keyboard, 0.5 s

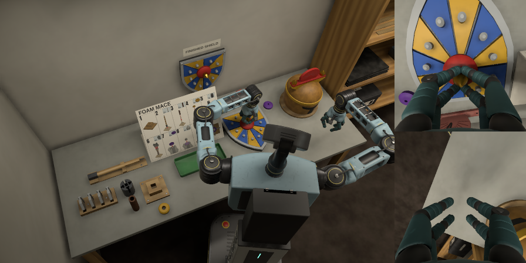R 678 1380 966, 0 100 0, -78 0 62, 22, tips 19 -19 131, 19 19 131, -19 19 131, -19 -19 131. L 270 1449 1054, 0 100 1, -97 0 -22, 0, tips 19 8 130, 19 -5 130, -19 -7 130, -19 7 131. Base. Camera 1515, 0 83 56, 100 0 0

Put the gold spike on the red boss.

R> x1 L> f1 s1
